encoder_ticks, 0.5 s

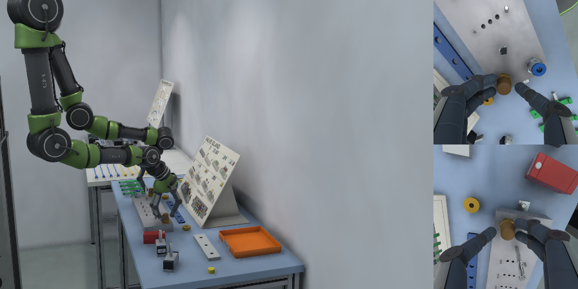R joints -24 -4 85 -9 -41 -166, 461 -60 860, 0 0 -100, -97 -26 0, 28, tips 0 -23 145, 12 22 147, -12 22 147. L joints -1 10 68 -23 -112 -36, 455 258 862, 0 0 -100, -82 57 0, 28, tips 0 23 145, 12 -22 146, -12 -22 146. Torso joints 812. Base. Camera 172 -1632 1453, 29 94 -21, 96 -29 0
1771,2000,3015,1949,1576,159,28,0,-23,145,12,22,147,-12,22,147,2041,2163,2826,1787,778,1635,28,0,23,145,12,-22,146,-12,-22,146,812,0,0,2048

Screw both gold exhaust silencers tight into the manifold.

1771,2000,3014,1949,1576,158,28,0,-23,145,12,21,147,-12,22,147,2043,2162,2828,1788,784,1629,17,0,16,146,12,-17,146,-12,-16,146,812,0,0,2048
